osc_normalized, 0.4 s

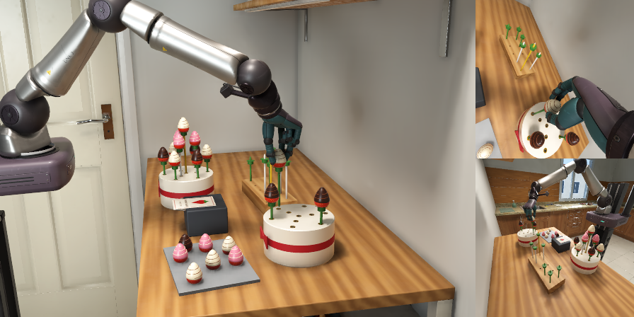R 657 -189 230, 0 0 -100, 79 61 0, 26, tips 16 26 124, 23 67 125, 6 68 125, -10 43 56, -22 42 51. Base. Camera 289 -1302 550, 22 94 -26, 97 -24 -3

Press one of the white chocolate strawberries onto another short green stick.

[-0.004, 0.009, -0.041, 0.000, 0.000, 0.000, 0.76, -0.009, 0.000, 0.000, 0.000, 0.000, 0.000, 0.000, 0.000, 0.000, 0.000, 0.000, 0.000, 0.000, 0.000, 0.000, 0.000, 0.000, 0.000]
